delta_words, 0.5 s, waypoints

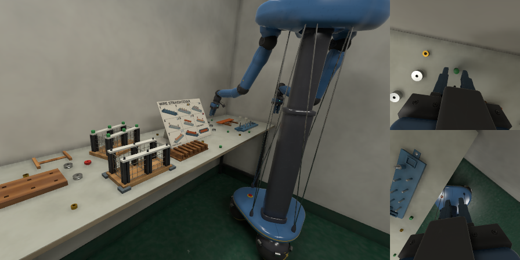R 761 274 1596, 0 100 1, 100 0 7, 19. L 196 369 1767, -21 96 18, 64 0 77, 32. Base. Camera 439, 2 30 95, 100 -7 0

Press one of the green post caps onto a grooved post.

R right 0 L right 2 down 4 away 2 tipaway 0 B500500500
